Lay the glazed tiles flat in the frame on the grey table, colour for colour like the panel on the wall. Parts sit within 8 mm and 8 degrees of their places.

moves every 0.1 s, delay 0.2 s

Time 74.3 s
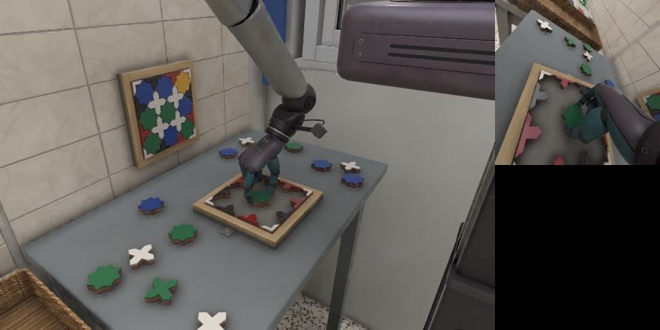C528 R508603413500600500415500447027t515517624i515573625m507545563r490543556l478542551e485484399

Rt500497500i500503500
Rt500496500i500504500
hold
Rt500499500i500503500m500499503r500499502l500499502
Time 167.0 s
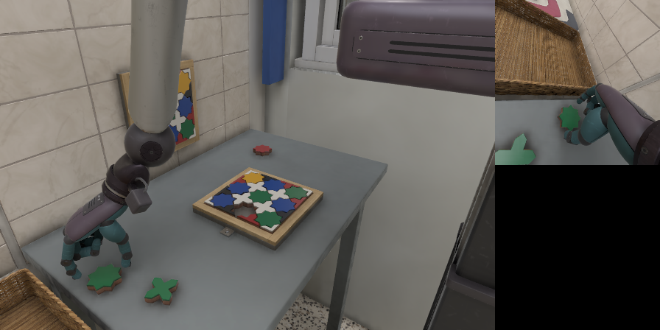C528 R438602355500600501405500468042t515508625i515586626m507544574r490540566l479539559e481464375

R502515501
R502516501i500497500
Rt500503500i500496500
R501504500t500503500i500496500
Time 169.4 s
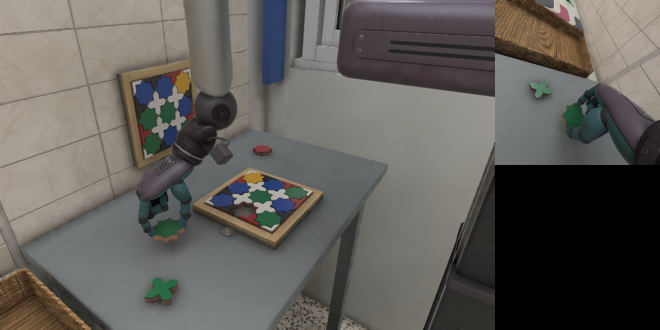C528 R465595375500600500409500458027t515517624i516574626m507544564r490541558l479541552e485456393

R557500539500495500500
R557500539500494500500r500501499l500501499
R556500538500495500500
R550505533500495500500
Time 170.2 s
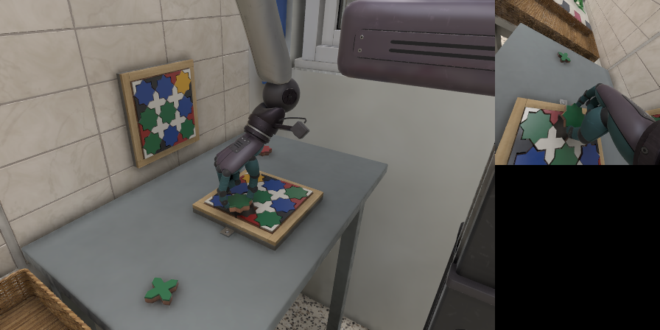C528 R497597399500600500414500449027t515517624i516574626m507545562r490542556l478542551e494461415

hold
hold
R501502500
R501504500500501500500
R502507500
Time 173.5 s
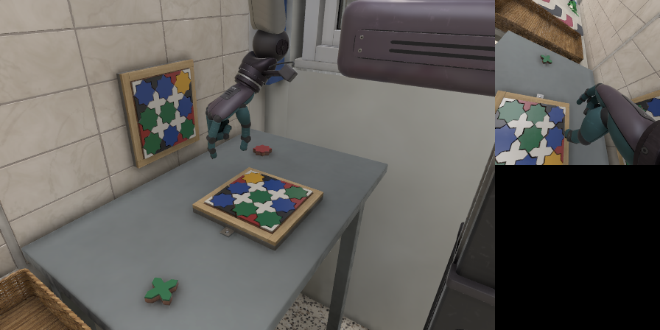C528 R491574415500600500414500449039t515510625i515584626m507544574r490541566l479539560e501438414

hold
hold
hold
hold
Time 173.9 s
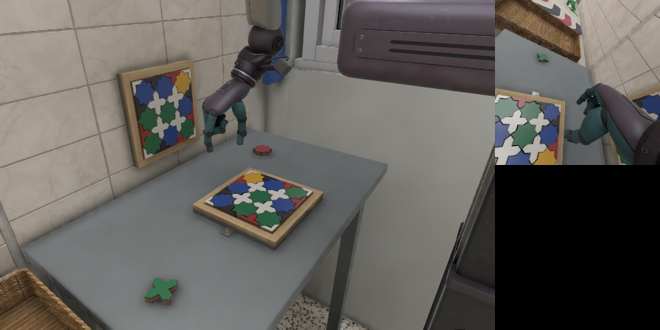C528 R489572418500600500414500449039t515510625i515584626m507544574r490541566l479539560e502437414

hold
hold
hold
hold
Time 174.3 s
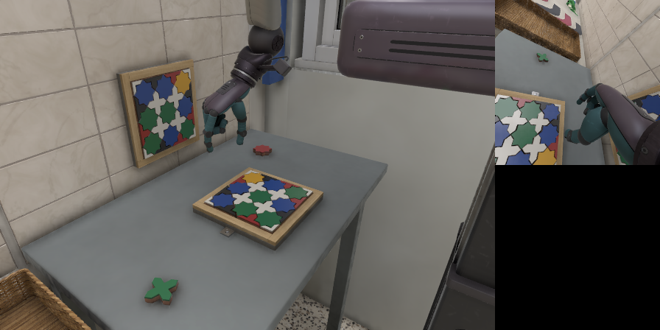C528 R489572418500600500414500449039t515510625i515584626m507544574r490541566l479539560e502437414

hold
hold
hold
hold
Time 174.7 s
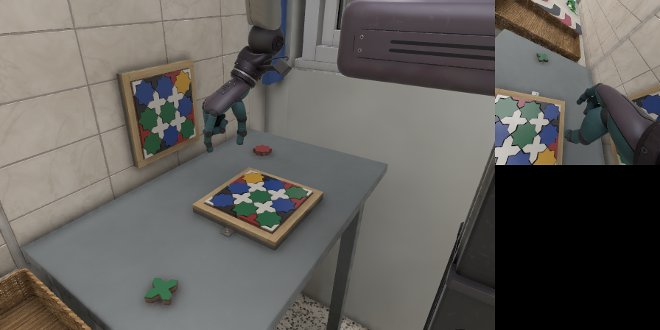C528 R489572418500600500414500449039t515510625i515584626m507544574r490541566l479539560e502437414

done
